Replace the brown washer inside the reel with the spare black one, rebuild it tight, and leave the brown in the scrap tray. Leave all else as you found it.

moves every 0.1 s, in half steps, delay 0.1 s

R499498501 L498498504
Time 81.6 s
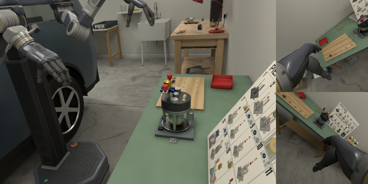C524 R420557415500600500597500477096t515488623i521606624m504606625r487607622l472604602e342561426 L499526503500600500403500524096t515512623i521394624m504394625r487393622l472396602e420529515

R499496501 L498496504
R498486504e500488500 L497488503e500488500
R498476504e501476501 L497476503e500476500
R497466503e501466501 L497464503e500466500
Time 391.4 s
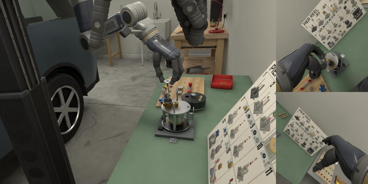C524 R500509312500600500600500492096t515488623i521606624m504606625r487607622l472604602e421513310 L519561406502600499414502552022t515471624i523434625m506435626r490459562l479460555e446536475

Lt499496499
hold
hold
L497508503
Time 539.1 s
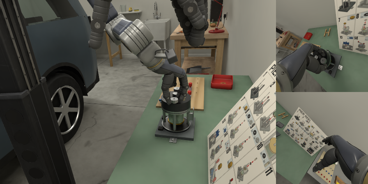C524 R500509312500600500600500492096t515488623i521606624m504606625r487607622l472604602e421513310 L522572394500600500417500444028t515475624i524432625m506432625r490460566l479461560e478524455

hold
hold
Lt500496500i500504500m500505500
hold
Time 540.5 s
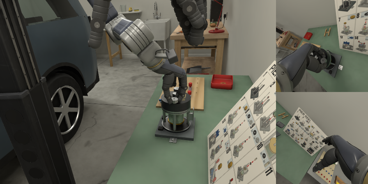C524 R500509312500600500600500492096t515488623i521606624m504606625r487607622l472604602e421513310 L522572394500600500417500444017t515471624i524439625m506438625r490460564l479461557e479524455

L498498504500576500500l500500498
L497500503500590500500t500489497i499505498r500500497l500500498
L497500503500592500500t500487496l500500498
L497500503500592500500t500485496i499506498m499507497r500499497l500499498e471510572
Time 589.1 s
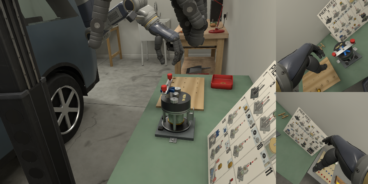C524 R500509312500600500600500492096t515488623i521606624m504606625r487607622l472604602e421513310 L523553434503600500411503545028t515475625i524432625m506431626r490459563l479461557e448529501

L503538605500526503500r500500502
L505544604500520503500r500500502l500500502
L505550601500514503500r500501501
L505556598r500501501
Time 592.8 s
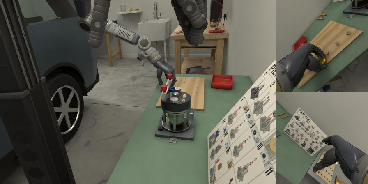C524 R500509313500600500600500492096t515488623i521606624m504606625r487607622l472604602e421513310 L526601486501600500412501547019t515472625i524438626m506438626r490460566l479461560e436518518

Lt501485496i499506498l501500497
Li499507498m500506498r500500497l501499497
Li499508498m500507498r500500497l501500497
Lr500500497l500500498
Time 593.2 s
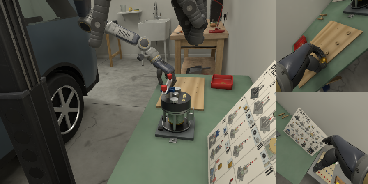C524 R500509313500600500600500492096t515488623i521606624m504606625r487607622l472604602e421513310 L526601486500600500412500547017t515469624i524437625m506437625r490460563l479461556e436518518

Lr500500497l500500498
hold
L499492501r500499497l500499498
L499482501
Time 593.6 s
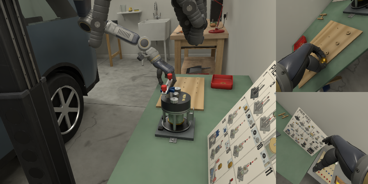C524 R500509313500600500600500492096t515488623i521606624m504606625r487607622l472604602e421513310 L526601486500600500412500547017t515469624i524438625m506438625r490460559l479460554e436518518

L500462494500496500500
L502436482500492500500r499499499l500499499
L506420465500488500500e489500497
L510416442500484500500e501510489
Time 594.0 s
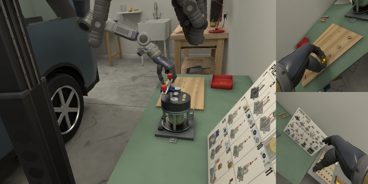C524 R500509313500600500600500492096t515488623i521606624m504606625r487607622l472604602e421513310 L527593484500600500411500545017t515469624i524438625m506438625r490459557l479459552e433518518

L512420427500480500500r500499499l500499499e507528466
L514426417500480500500e514544444
L513432413500480500500
L510438410500478500500
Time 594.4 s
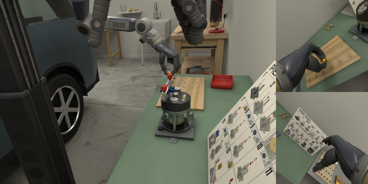C524 R500509313500600500600500492096t515488623i521606624m504606625r487607622l472604602e421513310 L530576469501600500405500532017t515469624i524438625m506438625r490458556l478458551e434523511

L506442408500478500500
L502448409500480500500
L496454415500482500500
L488464424500484500500e522520426
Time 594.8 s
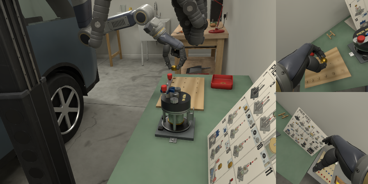C524 R500509312500600500600500492096t515488623i521606624m504606625r487607622l472604602e421513310 L532563449500600500401500517017t515469624i524438625m506438625r490458556l478458551e440533493

L485470433500486500500e537506469
L484472431500486500500e565492503
L480468421500484500500e587484507
L470470411500484500500e597480491
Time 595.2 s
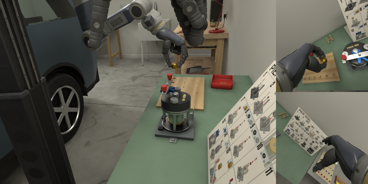C524 R500509312500600500600500492096t515488623i521606624m504606625r487607622l472604602e421513310 L529556433500600500400500504017t515469624i524438625m506438625r490458556l478458551e449534484

L462476402499484499500e595480471
L458486403499484499500e583480455
L464508422500486500500
L472528445500490500500
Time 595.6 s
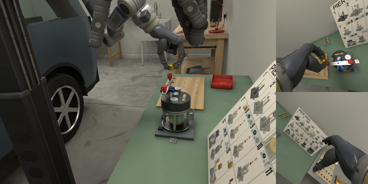C524 R500509312500600500600500492096t515488623i521606624m504606625r487607622l472604602e421513310 L522551413500600500400500491017t515469624i524438625m506438625r490458556l478458551e468530479

L483534475499494501500
L493528495
L498516504t502487496r500499499
hold
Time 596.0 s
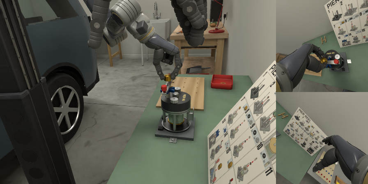C524 R500509312500600500600500492096t515488623i521606624m504606625r487607622l472604602e421513310 L519558406500600500401500486017t515469624i524438625m506438625r490458556l478458551e470530474

hold
hold
L497500500
L494502503
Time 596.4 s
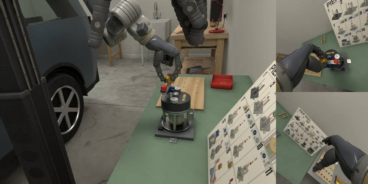C524 R500509312500600500600500492096t515488623i521606624m504606625r487607622l472604602e421513310 L519558406500600500401500486017t516469624i524438625m506438625r490457555l478458551e470530474

L494504505
L496508504
L497510503
L497510503
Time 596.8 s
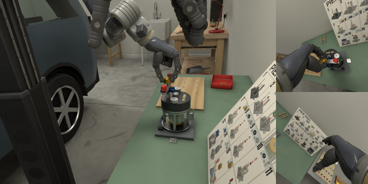C524 R500509312500600500600500492096t515488623i521606624m504606625r487607622l472604602e421513310 L518560406500600500401500486017t516469624i524438625m506438625r490457555l478458551e469531474

L497510503
hold
hold
L497502500500498500500t501490497i499506498m500505498
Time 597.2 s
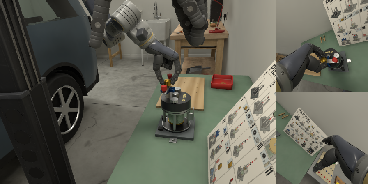C524 R500509312500600500600500492096t515488623i521606624m504606625r487607622l472604602e421513310 L519561406500600500401500486017t516469624i524437625m506438625r490457555l478458551e468531475

L497502500500496500500t500497499i499502499m500502499
L499500501500494500500t500501500i500499500m500499500
L499500501500494500500t500502500i500498500m500498500
L500500500500494500500t500503500i500497500m500497500
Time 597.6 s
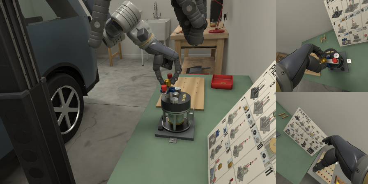C524 R500509312500600500600500492096t515488623i521606624m504606625r487607622l472604602e421513310 L519561406500600500401500483019t515470624i524437625m506437625r490457555l478458551e468531474

L500500500500490500500t501504500i500496500m500496500
L500500503499466499500
L498498504499446499500t500501500i500497500r500501501l500500501
L499496501500460500500i500499500m500499500r500502504l500502504
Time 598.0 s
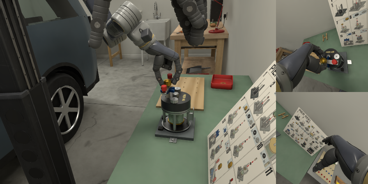C524 R500509312500600500600500492096t515488623i521606624m504606625r487607622l472604602e421513310 L519562406500600500404500470027t516474624i524433625m506433625r490457555l478458551e470530471

Lt499500500r500503505l501503504
L497498503500498500500i499500500r500501506l500501503
Ll501502503
Lt500497500i500504500m500504500r500500505l501501505
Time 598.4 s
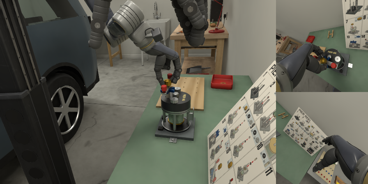C524 R500509312500600500600500492096t515488623i521606624m504606625r487607622l472604602e421513310 L519561405500600500411500454028t515474624i524432625m506432625r490460561l478460555e473529467

L498500504t500496500i500505500m500505500
Li500505500m500505500
Lt500496500i500505500m500505500r500500501
Lt500501500i500505500m500501500
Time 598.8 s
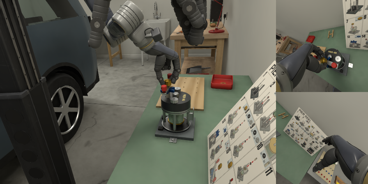C524 R500509312500600500600500492096t515488623i521606624m504606625r487607622l472604602e421513310 L519561406500600500411500454021t515472624i524436625m506436625r490460566l479461559e473529467

Li500506500
Lt500495499i499502499m500503499
Lt501489497i499503498m500505498r500500497l500500498
L497500503500508500500t501488497i499503498l501500497
L497500503500546500500i499505498m499505498r500500497e482508540
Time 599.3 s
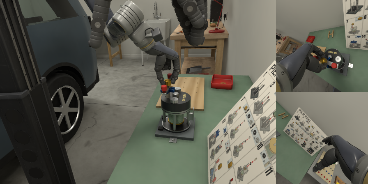C524 R500509312500600500600500492096t515488623i521606624m504606625r487607622l472604602e421513310 L519561406500600500411500454018t515471624i524438625m507438625r490460565l479461559e473529467

L497500503500586500500t500490498r500500497l501499497
L498498504500604500500r500500497e438516575
L498498504500606500500t500489497m500506498r500500497l500500498
L499498501500608500500t500487497i499507499r500500497l500500498e477494567
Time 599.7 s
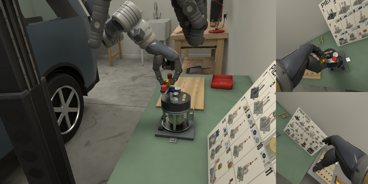C524 R500509312500600500600500492096t515488623i521606624m504606625r487607622l472604602e421513310 L519562406500600501400500506018t516470624i524438625m506438625r490460561l479461555e465532479

L499498501499610499500t499486496i499508498m500507498l500500498e524472578
L500500503497608500500r500499497l500499498
L500500503499604501500i499506498m500507497
L498500504501600501500l500499499
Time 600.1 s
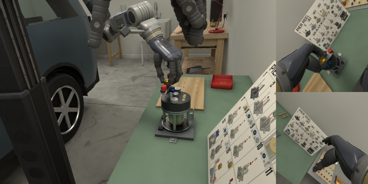C524 R500509312500600500600500492096t515488623i521606624m504606625r487607622l472604602e421513310 L519562406500600500435500576017t515470624i524439625m506438625r490460558l479460553e467526494

L500500503500600500500
L500500503499602501500r499499499l500499499
L500500503500606503500
L501498501501610501500
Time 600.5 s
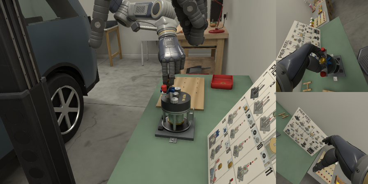C524 R500509312500600500600500492096t515488623i521606624m504606625r487607622l472604602e421513310 L518562406501600501505499600017t515470624i524439625m506438625r490459557l479459552e486512500

L501498501500612500500r500498499
L500498500499612501500
L500498500500612503500e558448394
L499496499501588501500
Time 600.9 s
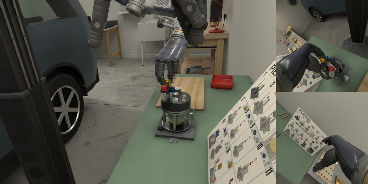C524 R500509312500600500600500492096t515488623i521606624m504606625r487607622l472604602e421513310 L519562406501600500577499564017t515470624i524439625m506438625r490457556l478459551e501503484

L499496499500542500500
hold
L497496500500502500500
hold
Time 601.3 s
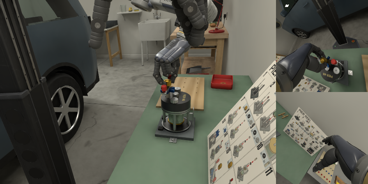C524 R500509312500600500600500492096t515488623i521606624m504606625r487607622l472604602e421513310 L519562406500600500596500529017t516470624i524439625m506438625r490457556l478459551e506497474

Lt498491497i499505498m500505498l500499500
hold
Lt498493498i500504499m500504499
L499498501500498500500t500497500i500501500m500501500l500501500
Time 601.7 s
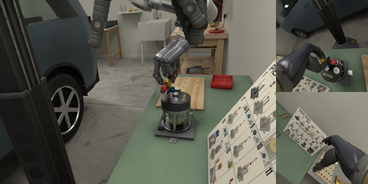C524 R500509312500600500600500492096t515488623i521606624m504606625r487607622l472604602e421513310 L519562406500600500596500529017t516471624i524438625m506438625r490457556l478458551e506497473

L499498501500488500500t501500500i500499500m500499500
L499498501500450500500t500502500i499498500m500498500
L499498501500412500500t500503500i500497500m500497500e465534583
L498498504499394499500t500504500i500496500m500496500
